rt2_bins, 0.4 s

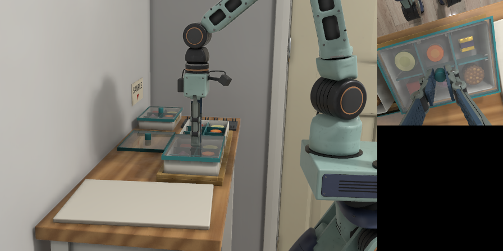R 400 -28 94, 0 0 -100, 6 100 0, 20. Base. Camera 333 1313 459, 6 -97 -24, -100 -7 1

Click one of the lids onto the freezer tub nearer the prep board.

0 128 128 115 128 128 128 255 128 128 128
